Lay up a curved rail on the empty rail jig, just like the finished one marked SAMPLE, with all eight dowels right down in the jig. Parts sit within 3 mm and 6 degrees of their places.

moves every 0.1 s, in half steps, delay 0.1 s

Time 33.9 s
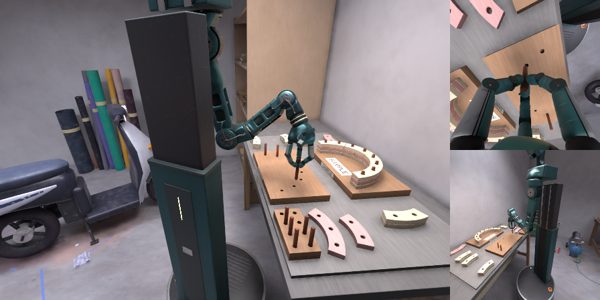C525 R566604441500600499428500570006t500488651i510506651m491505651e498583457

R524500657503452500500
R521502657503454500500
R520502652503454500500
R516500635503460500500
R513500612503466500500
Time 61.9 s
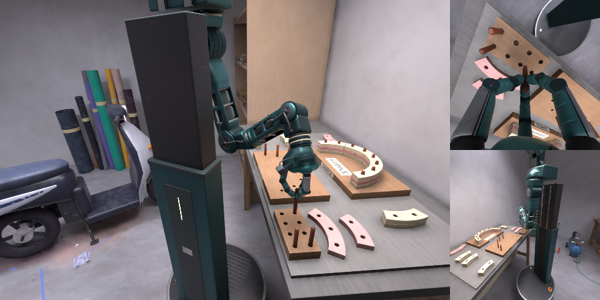C525 R554604395500600499475501597006t500489651i510506651m490506651e502581446

R562500646502450499500
R561502647502452499500
R556502646503454500500
R551502632503458500500
R544500612503464500500
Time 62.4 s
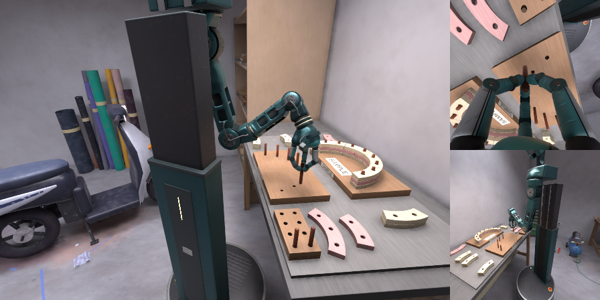C525 R569604434500600499436501577006t500489651i510506651m490506651e503582456

R529500575503476500500
R516500541503488497500
R507500518503496497500
hold
hold
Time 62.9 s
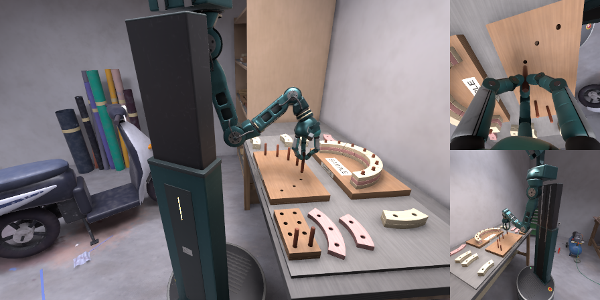C525 R575604448500600500425500566006t500489651i510506651m490506651e505581458

hold
hold
R500514500
R500526500
R499532498
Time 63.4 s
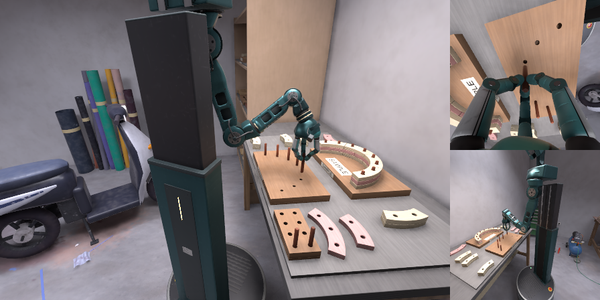C525 R575607448500600500425500566006t500489651i510506651m490506651e504582458

R499532498
R500530500
R500524500
R500518500
R500514500
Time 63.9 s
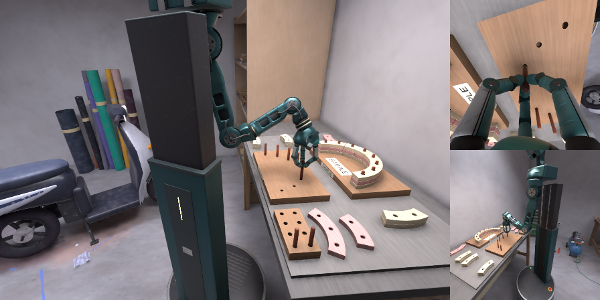C525 R575614448500600500425500566006t500489651i510506651m490506651e501582458

R500510500
hold
hold
hold
R500504500
R498512501
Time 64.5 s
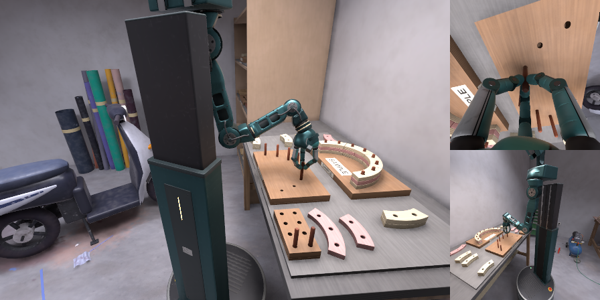C525 R575616448500600500425500566006t500489651i510506651m490506651e500582458

R498516501
R500516500
R502514499
R500510500t500513493i483490489m517490489
Rt500504498i494496497m506496497
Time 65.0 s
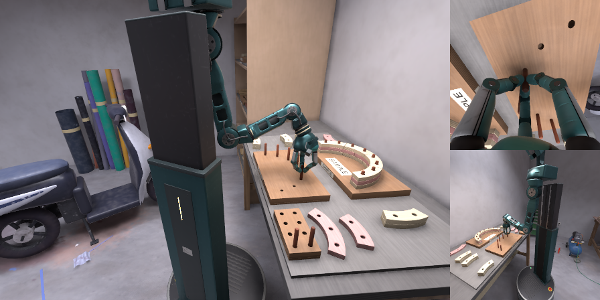C525 R575620448500600500425500566006t500489651i510506651m490506651e499583458

Rt500499500i501500500m499500500
R500500500t500499500
R500500500t500498500i501501500m499501500
Rt500498500i502501500m498501500
Rt500495500i504502500m496503500
Rt500495500i505503500m495503500
Ri503502500
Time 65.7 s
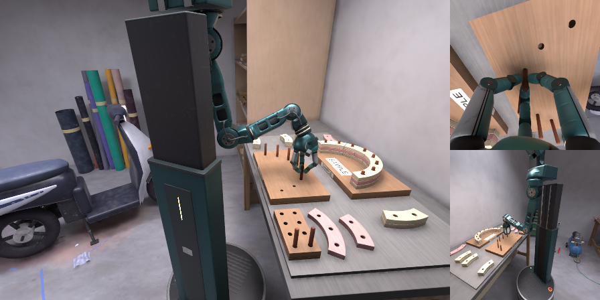C525 R575620448500600500425500566016t500484652i514508652m486508652e499583458

Rt500498501
Ri501500501
hold
R500496500t500499500
R500484500
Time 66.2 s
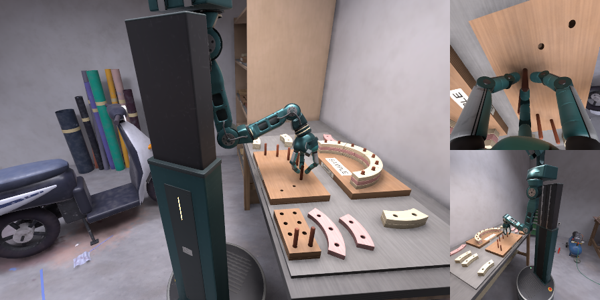C525 R575620448500600500425500566022t500481653i517510653m483510652e499583458

R500470500
R499452496
R498442486500502500500
R494458461500510500500
R488480432500518503500
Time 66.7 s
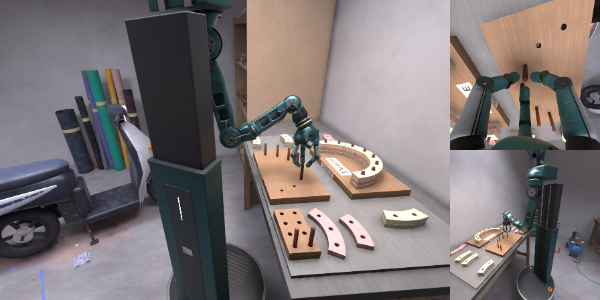C525 R575609446501600500426501567023t500480653i517510653m483510652e503582457

R479494397500528503500
R473498371500534500500
R469500357499538498500
R468500349497540500500
R465500349498542501500
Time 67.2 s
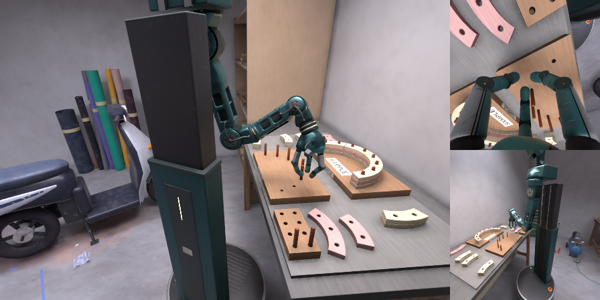C525 R568608414500600501448500586023t500480653i517510653m483510652e505581448

R465500352498542501500
R465500355498542501500
R467500361497540500500
R470500379497534500500
R475500404497528500500
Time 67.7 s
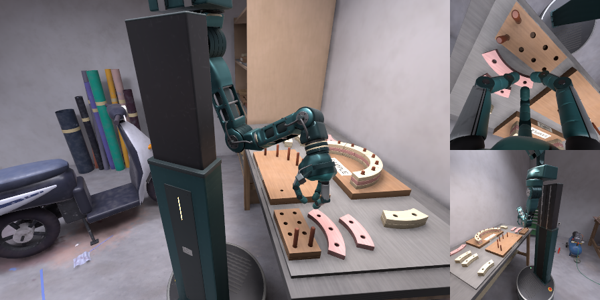C525 R560608379500600501480499598023t500480653i517510653m483510652e510577435

R483500436497520500500
R492500465497512500500
R498500486
hold
hold
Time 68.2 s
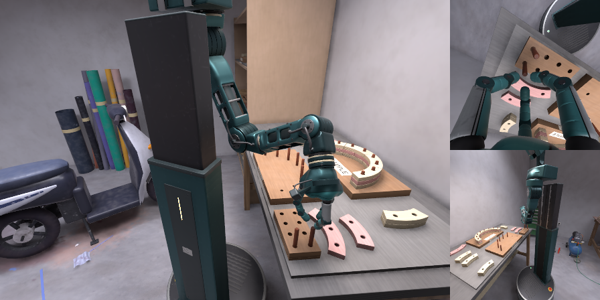C525 R556608363500600500496500600023t500480653i517510653m483510652e513573426

hold
hold
R498510501
R498524501
R500534500
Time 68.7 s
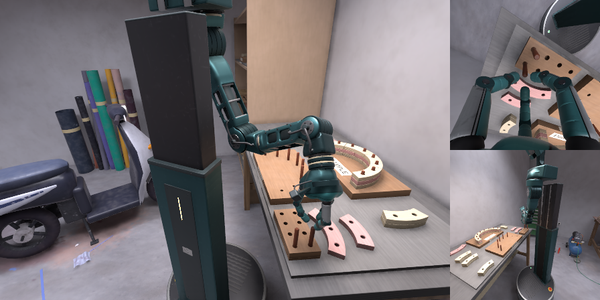C525 R556610363500600500496500600023t500480653i517510653m483510652e512573427

R500540500
R500536500
R500528500500500500500t500503500i497498500m502499501
R500520500t500505500i495497500m504498501
R500512500t500505500m504498500
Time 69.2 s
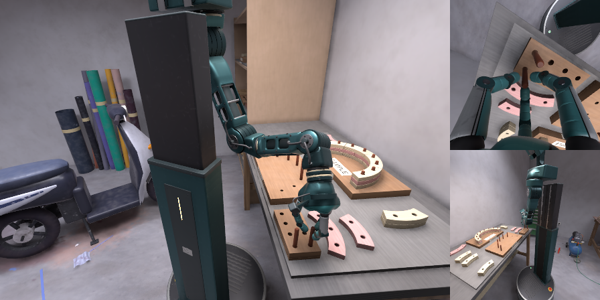C525 R556618363500600500496500600021t500481653i516509653m484510653e511574428

R498506501t500505500i495497500m505497500
Ri498499499m503498499
Rt500507497i490494495m510494495
Rt500515492i480489487m520489487
Rt500519489i476486483m524486483
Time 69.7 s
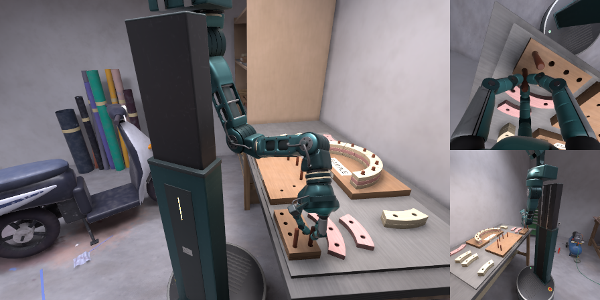C525 R555619363500600500496500600008t500488652i510506652m489506652e511574429

Rt500517490i478487485
R500498500i479488485m521488485
R500486500t500516491i480488486m521488486
R500468500
R501446507500498500500
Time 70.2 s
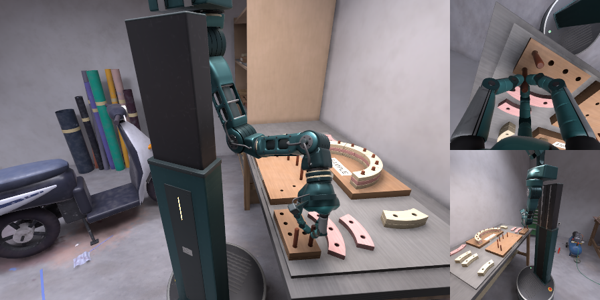C525 R555617363500600500496500600006t500489652i509505651m490506652e511574428

R504432520500494500500
R509444548500486500500
R511466579501478502500
R514486611501472502500
R517496632501466502500
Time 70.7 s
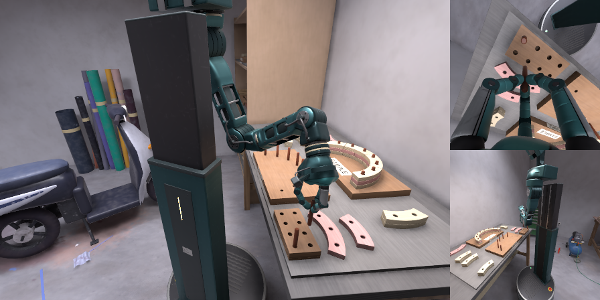C525 R558604379500600499481501598006t500489652i509505651m490506652e510577435

R518502646501462502500
R519502651502460499500
R519502651502460499500i481489487m520488486
R517502645501462502500
R514502629501466502500
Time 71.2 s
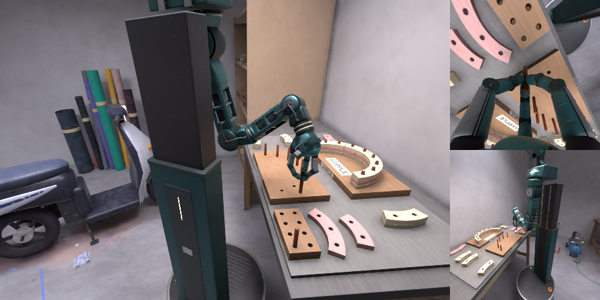C525 R562604415500600499451501587006t500489651i509505651m490506652e502582450

R512502608503472500500
R508502572503482500500
R505500540503490500500
R501500517
hold
